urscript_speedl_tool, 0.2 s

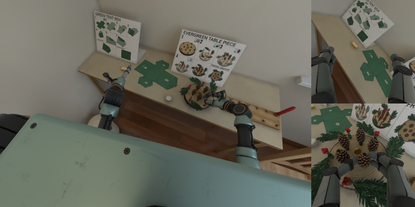R 348 660 399, -34 57 75, 90 -4 43, 24, tips 0 -20 145, 12 19 146, -12 24 147. L -211 524 464, -12 38 92, 83 -47 30, 126, tips 0 75 145, 12 -74 147, -12 -74 147. Base. Camera 735, 0 89 46, 100 0 0

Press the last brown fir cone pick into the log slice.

speedl(in_tool([-0.024, -0.006, 0.013, 0.00, 0.00, 0.00]), a=5) # right
rq_move(237) # right
set_thumb([0.000, 0.031, -0.021]) # right
set_index([0.000, -0.025, -0.015]) # right
set_middle([0.000, -0.025, -0.015]) # right
speedl(in_tool([0.001, -0.002, -0.001, 0.00, 0.00, 0.00]), a=5) # left
rq_move(0) # left
set_thumb([0.000, 0.000, 0.000]) # left
set_index([0.000, 0.000, 0.000]) # left
set_middle([0.000, 0.000, 0.000]) # left
set_base([0.000, 0.000, 0.00])
